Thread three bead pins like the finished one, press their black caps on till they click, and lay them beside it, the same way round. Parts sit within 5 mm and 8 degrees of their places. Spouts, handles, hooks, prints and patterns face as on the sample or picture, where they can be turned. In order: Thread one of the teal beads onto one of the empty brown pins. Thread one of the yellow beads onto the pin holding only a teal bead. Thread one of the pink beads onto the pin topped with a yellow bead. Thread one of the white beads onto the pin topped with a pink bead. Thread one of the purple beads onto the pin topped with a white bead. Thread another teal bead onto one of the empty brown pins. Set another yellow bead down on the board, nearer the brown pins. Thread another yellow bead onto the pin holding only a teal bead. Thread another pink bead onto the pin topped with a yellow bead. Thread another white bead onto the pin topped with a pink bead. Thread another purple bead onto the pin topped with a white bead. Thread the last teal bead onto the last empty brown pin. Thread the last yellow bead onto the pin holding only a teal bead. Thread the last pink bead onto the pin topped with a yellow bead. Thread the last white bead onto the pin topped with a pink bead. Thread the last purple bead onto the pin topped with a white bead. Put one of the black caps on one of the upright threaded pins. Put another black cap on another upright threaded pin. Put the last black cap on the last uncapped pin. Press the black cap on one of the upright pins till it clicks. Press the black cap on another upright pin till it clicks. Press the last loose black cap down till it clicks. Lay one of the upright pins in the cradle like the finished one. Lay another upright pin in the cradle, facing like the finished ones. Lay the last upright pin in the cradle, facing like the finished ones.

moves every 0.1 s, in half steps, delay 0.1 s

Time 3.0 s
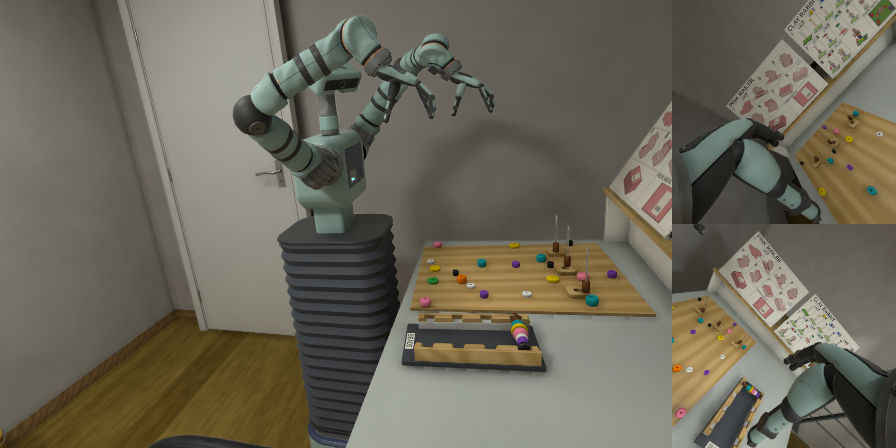C516 R541513487500600500595500468081t513490603i518589604m503590605e453502502 L598519559500600500405500532081t513510603i518411604m503410605e565483642

Re501494503
hold
hold
hold
hold
B500500497
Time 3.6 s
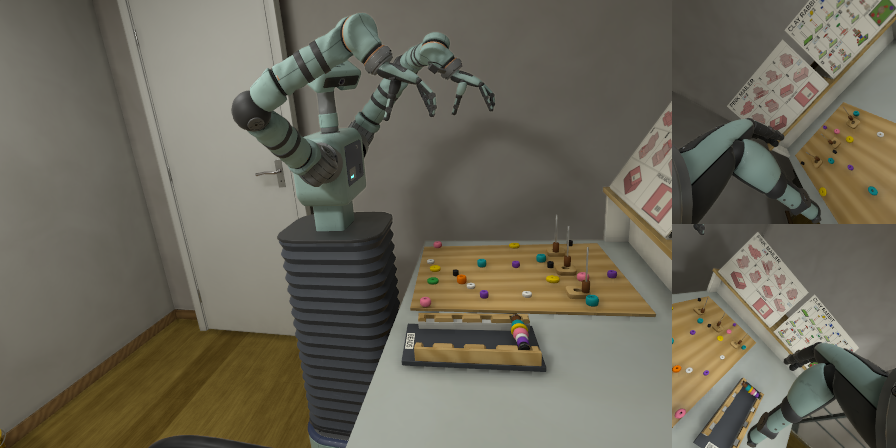C516 R541512487500600500595500468081t513490603i518589604m503590605e453500502 L598519559500600500405500532081t513510603i518411604m503410605e565481642

B499500489
B497499477
B496499465
B496498454
B495498445
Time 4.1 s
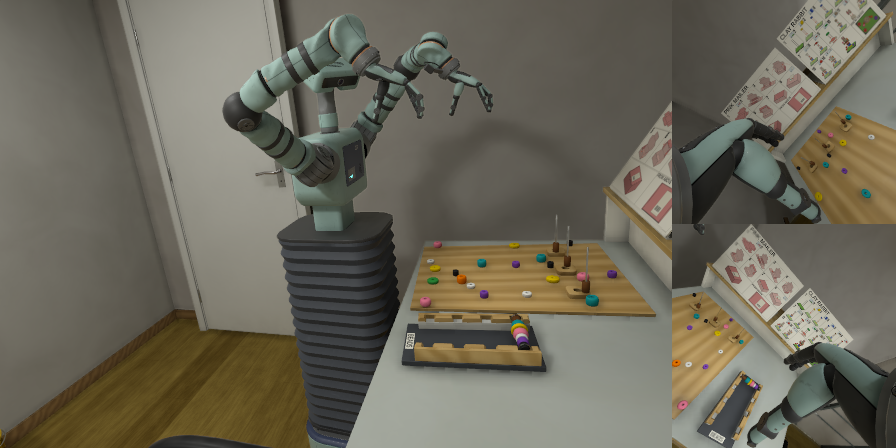C516 R532512485500600500592500461081t513490603i518589604m503590605e444500505 L593519553500600500408500538081t513510603i518411604m503410605e566481637

B493498437
B493498431
B493498427
B492498425
R501496505 B492498426
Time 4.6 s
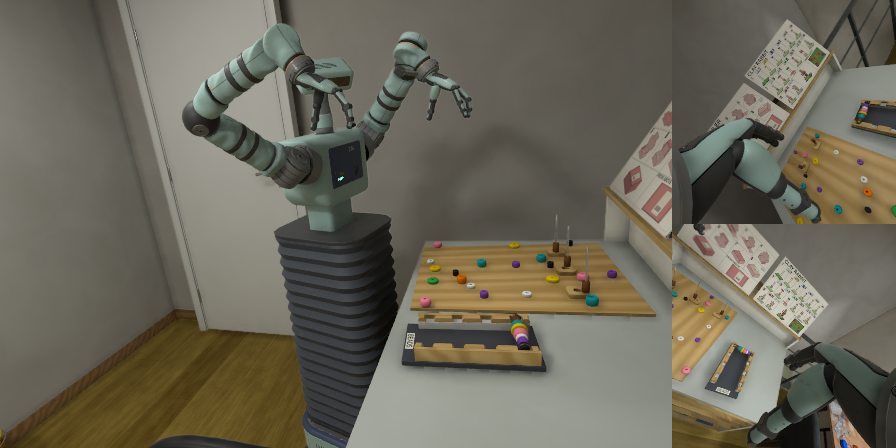C516 R494512480501600500580500440081t513490603i518589604m503590605e415499521 L570519530500600500420500560081t513510603i518411604m503410605e565481619

B493498429
B493498433
B494498439
B495498447
B495499456
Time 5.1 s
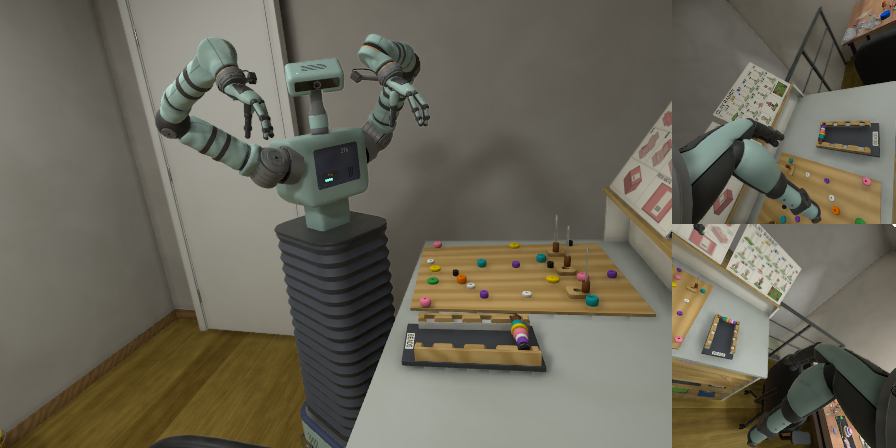C516 R454512486501600500561499421081t513490603i518589604m503590605e389500547 L541519514500600500439500579081t513510603i518411604m503410605e560481601

B496499467
B498499480
B500500491
hold
hold
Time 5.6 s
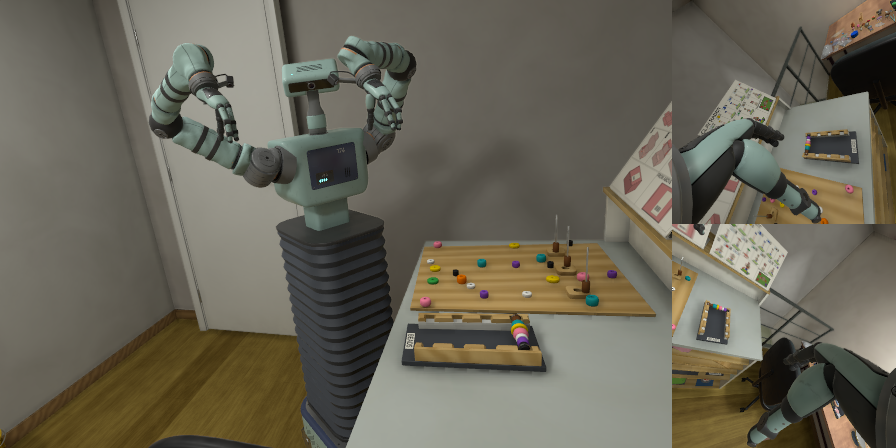C516 R438512492501600500552499414081t513490603i518589604m503590605e380499559 L528519510500600500448500585081t513510603i518411604m503410605e556481594

hold
hold
hold
L499496506
L498500503500500504500
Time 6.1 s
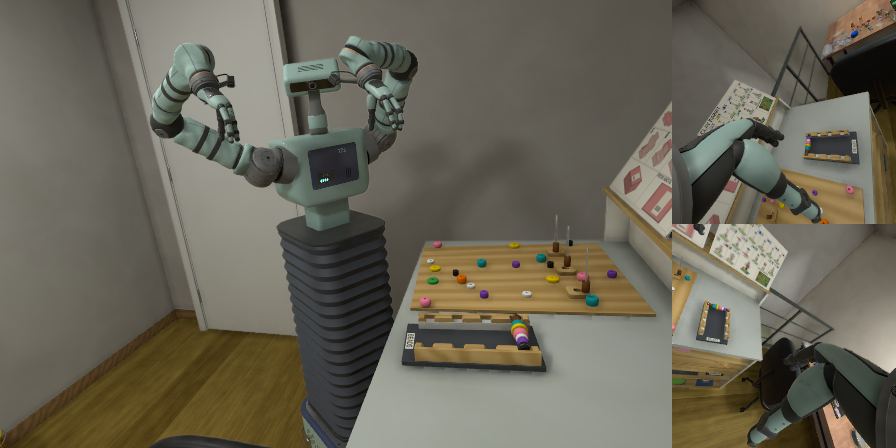C516 R439512491501600500552500414081t513490603i518589604m503590605e380500559 L529519509500600500448500585081t513510603i518411604m503410605e556481594

L491508499499500513500
L477516495499500525500e511512490
L459522494500500542500e517518487
L443522494500498558500e528528484
L430518495502494574500e537538481
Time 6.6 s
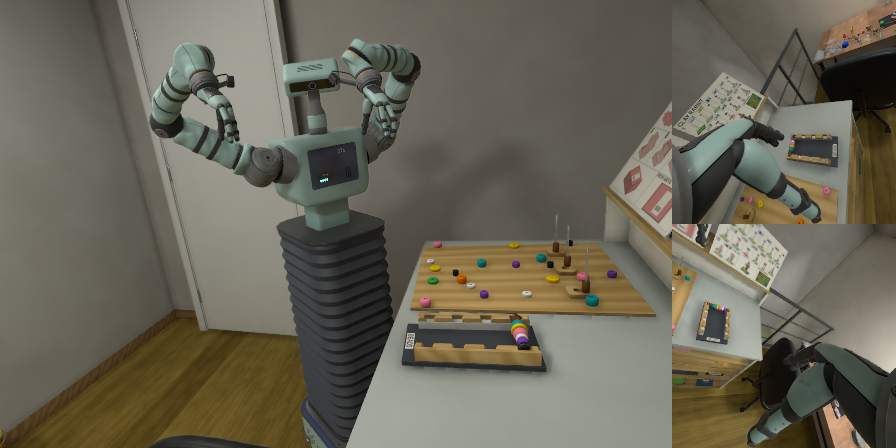C516 R439512491500600500552500414081t513490603i518589604m503590605e381499559 L522523508480598500449490585081t513510603i518411604m503410605e559484592

L420504496505488592500e544546478
L421480495512482608500e549554481
L432454492519474624500e555562482
L458426484529464637500e560572485
L498400476543458650500e564582487
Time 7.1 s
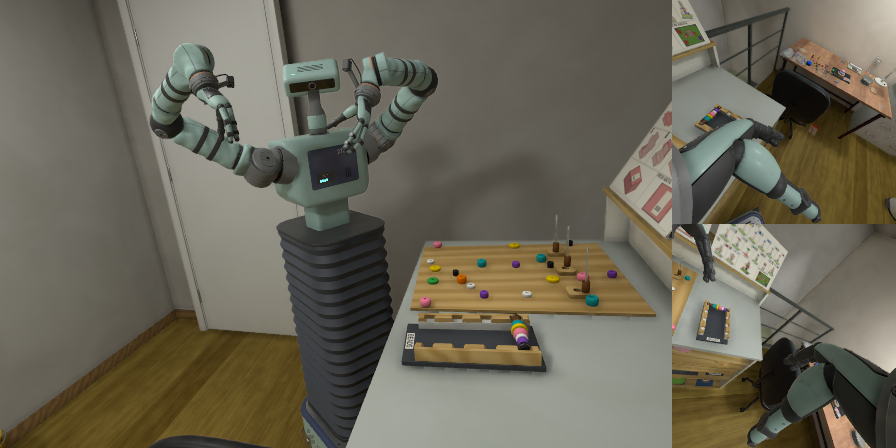C516 R439512491501600500552500414081t513490603i518589604m503590605e381500559 L499519505411545496468443576081t513510603i518411604m503410605e572497587

L549390462554454659500e564592494
L610398450566452666500e563596501
L667428440573454673500e560602508
L714474440578456676500
L741534449582458678500
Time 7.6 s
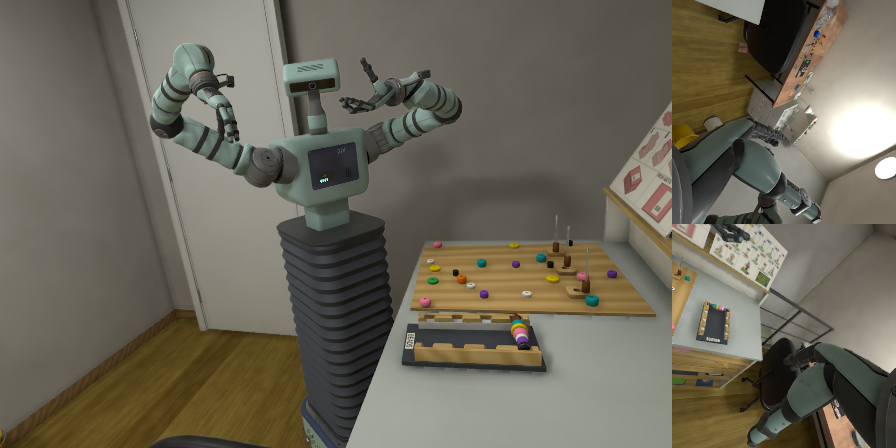C516 R439512491501600500552500414081t513490603i518589604m503590605e380500559 L520490491453431445560429537081t513510603i518411604m503410605e589520587

L747592470581460680500
L744640495574456676500
L739662530564448658500e537598555
L729666566553438637500e533584562
L704666595546434621500e524578564
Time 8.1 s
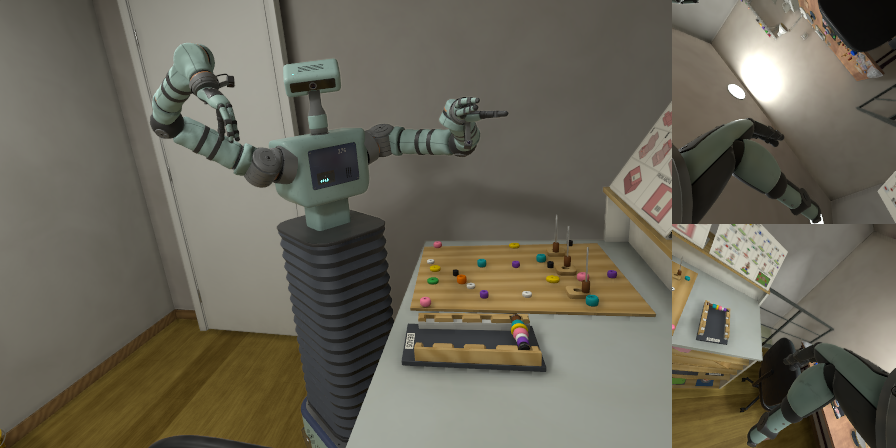C516 R439512491501600500552500414081t513490603i518589604m503590605e380500559 L590520484558511420573536558081t513510603i518411604m503410605e602548599

L670664617541434606500e519572565
L636650631537438593500e515562565
L605634636535444582500e509554562
L579614632530448570500e505542557
L556594623527454556500e504534551
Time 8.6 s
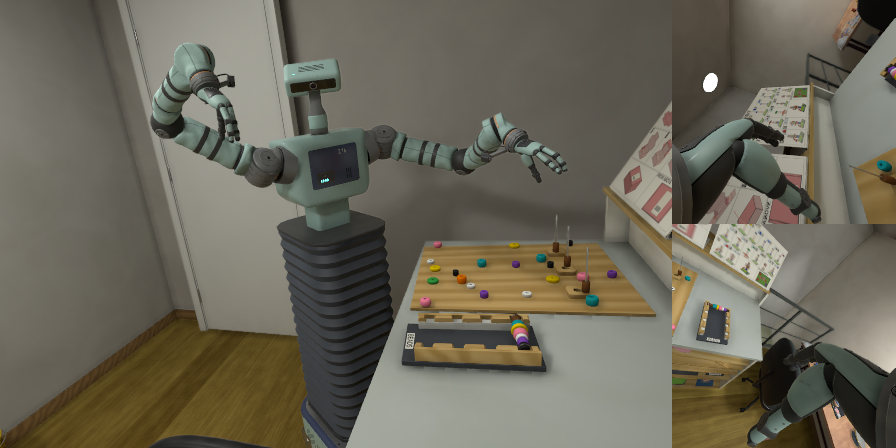C516 R439512491501600500552500415081t513490603i518589604m503590605e380500559 L633566518538588472483537591081t513510603i518411604m503410605e607567618

L539572610524462545500e501528545
L527554591520470536500e500520535
L520538571515476525500e500512528
L512524549510484518500e500508519
L504510528506492509500e501504510
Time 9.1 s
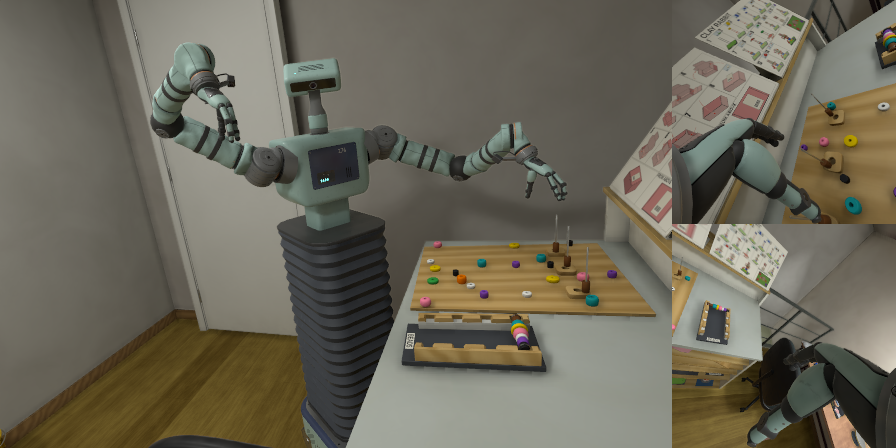C516 R439512491500600500552500414081t513490603i518589604m503590605e380500558 L642586546504600497444505583081t513510603i518411604m503410605e607574630

L502502513503496502500
hold
hold
hold
L499498502
hold
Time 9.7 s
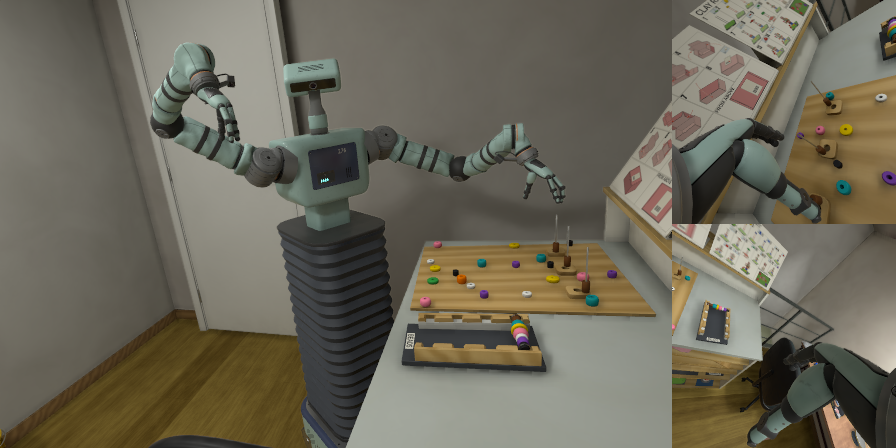C516 R439512491500600500552500414081t513490603i518589604m503590605e380500558 L643588549500600500441500581081t513510603i518411604m503410605e608575631

L498496503
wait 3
Lm500501500
Li498500500m500516499
Li497500500m500537488
Li496500500m501547468
Li497500500m502536463
Lm501517473
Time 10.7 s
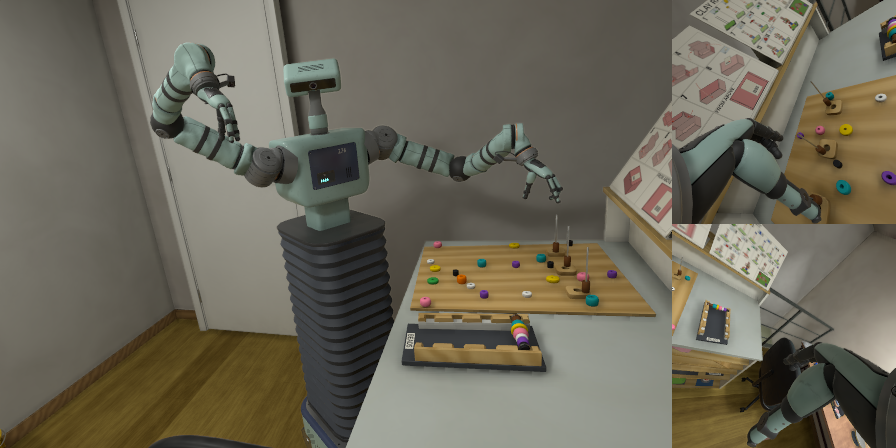C516 R439512491500600500552500414081t513490603i518589604m503590605e380500558 L643588549500600500441500581069t513510603i515411604m504447593e608575631

Li499500500
Lm500502494
Li500501500m500500495
L499508502t500494501i500506501
L501524503t500491500i500511497
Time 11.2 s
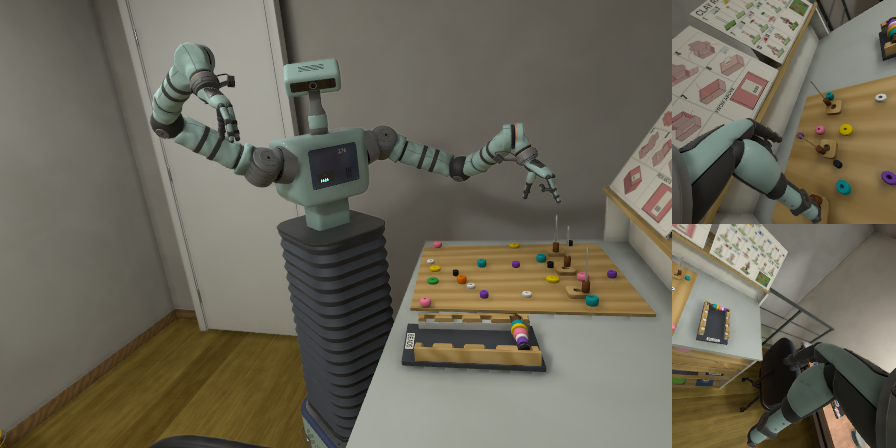C516 R439512491500600500552500414081t513490603i518589604m503590605e380500558 L643588549500600500441500581060t513511603i513412604m505464564e608575631

L501550503t500488495i500514490
L501576503t500487488i500513486
L501590503499500502500t500489487i500510490
L502594504t500489491i500509496
L501596505t500492496i500503499
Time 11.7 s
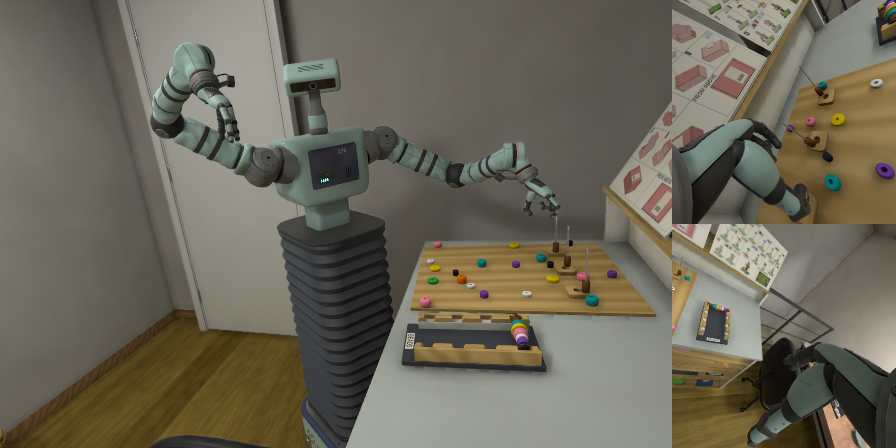C516 R439512491500600500552500414081t513490603i518589604m503590605e380500558 L643604549500600500441500581033t513493595i513431592m505463562e604582634

L500594504t500497499i500503500
L499576502t500497500i500501500
L499552502t500496499i501506499
L499530502t500499500i500501500
L499510502t501497499i501505499
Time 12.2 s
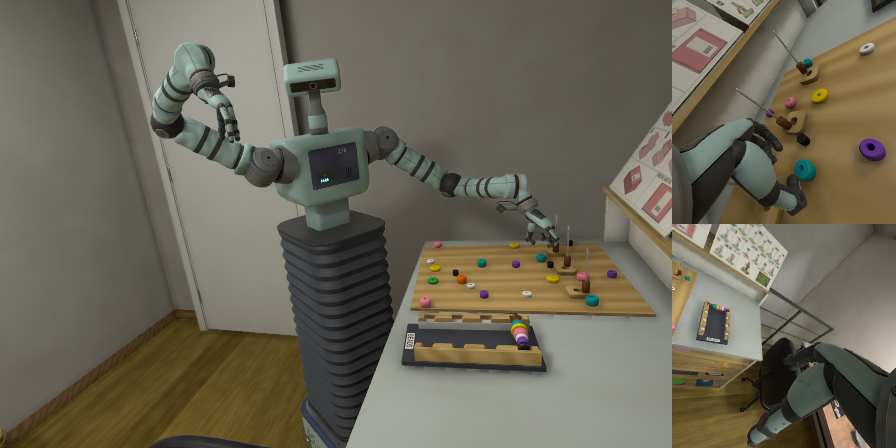C516 R439512491500600500552500414081t513490603i518589604m503590605e380500558 L644627550499600500441500581022t513485591i514437592m505463562e599590635

Lt501500500i500498500
hold
Lt500501500
hold
hold
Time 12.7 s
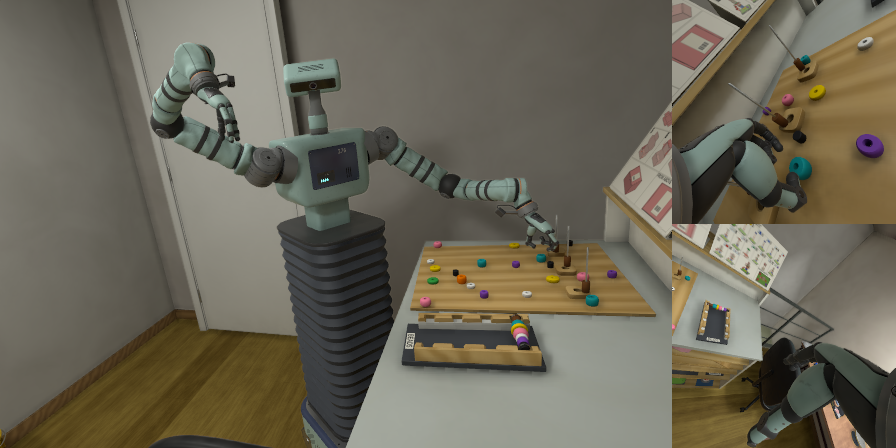C516 R439512491500600500552500414081t513490603i518589604m503590605e380500558 L644629550500600500441500581021t514484590i514437591m505463562e598591635

L501496503
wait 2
L499498502
L499504502
L499514502
L499522502
L499524502
L499520502
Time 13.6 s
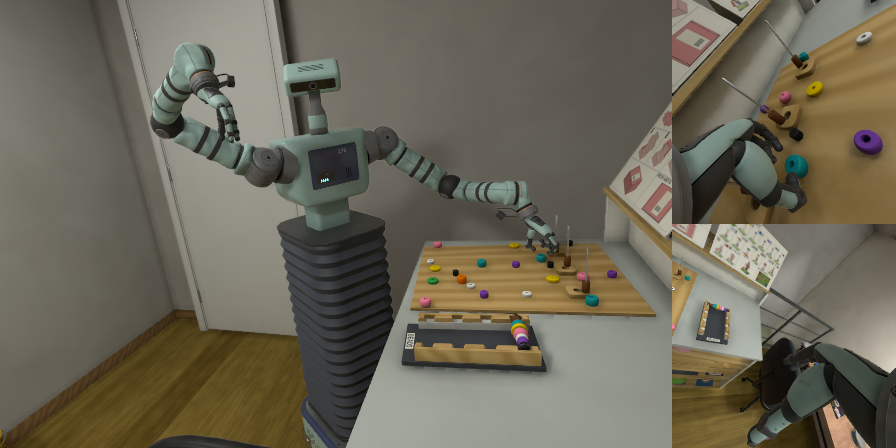C516 R439512491500600500552500414081t513490603i518589604m503590605e380500558 L644632550500600500441500581021t514484590i514437591m505463562e598591634

L499516502t500497500i500502500
L499510502t501492500i501508500
Lt500496500i500501500
Lt500497499i500502499m500500499
Lt499503500i500501500m501500500
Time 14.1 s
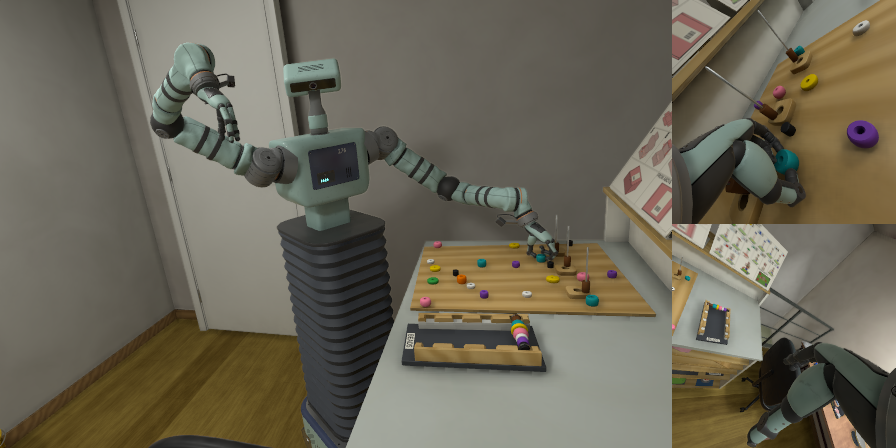C516 R439512491500600500552500414081t513490603i518589604m503590605e380500558 L644637549500600500441500581014t514479590i514442591m505463562e597592634

Lt500500499i501504499m500500499
Lt500498499i501506499m500500497
L499496502t501495499i501506498
L499482502t501495499i501506499m500500497
L497462505t501494499m500500497
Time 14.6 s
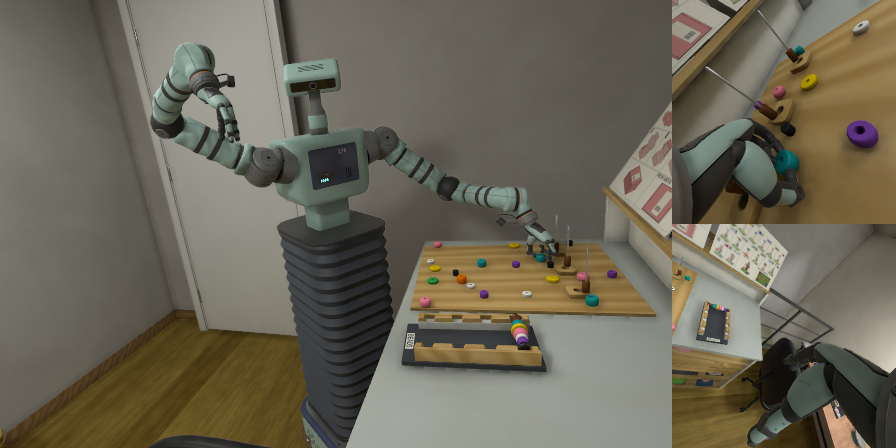C516 R439512491500600500552500414081t513490603i518589604m503590605e380500558 L644637549500600500441500581013t514480590i515444591m505463559e597592634

L491440515i501506498
L486424524t500494498i501507498m500500497
L487418529
L497414531
L523418523m500500498
